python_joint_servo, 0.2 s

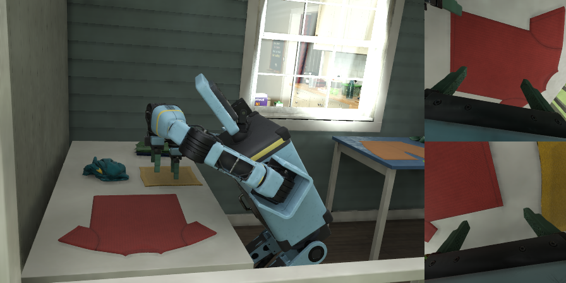R joints 117 54 -62 134 105 -104 85, 369 -206 912, -1 9 -100, -5 -99 -9, 110. L joints 151 6 -90 81 116 -96 77, 479 -32 1014, 0 0 -100, 0 100 0, 110. Torso joints 291. Base. Camera 665 1451 1514, -26 -93 -26, -97 25 8
right.servo_j([2.049, 0.946, -1.081, 2.344, 1.830, -1.807, 1.476])
right.gripper.move(0.110)
left.servo_j([2.632, 0.105, -1.573, 1.418, 2.020, -1.682, 1.338])
left.gripper.move(0.110)
torso.move(0.291)
base.move(0.000, 0.000, 0.000)

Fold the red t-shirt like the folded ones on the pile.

right.servo_j([2.118, 0.895, -1.150, 2.356, 1.814, -1.817, 1.508])
left.servo_j([2.633, 0.105, -1.572, 1.418, 2.020, -1.683, 1.339])
torso.move(0.290)
